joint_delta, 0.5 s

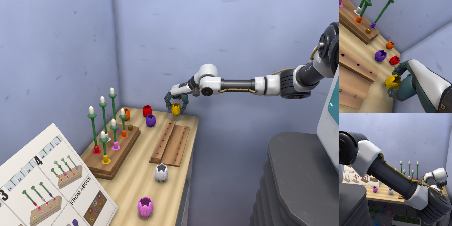R joints -6 54 93 33 -43 15, 454 -554 72, 12 -19 -97, 99 -10 14, 38, tips 15 19 124, 24 72 125, 6 72 125, -10 41 62, -21 40 56. Torso joints 418. Base. Camera 292 452 597, 16 -86 -48, -98 -20 3

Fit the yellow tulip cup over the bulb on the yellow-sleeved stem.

R606427607511333395485t500503500i500498500m500500501r500500500l500500500 B500500500
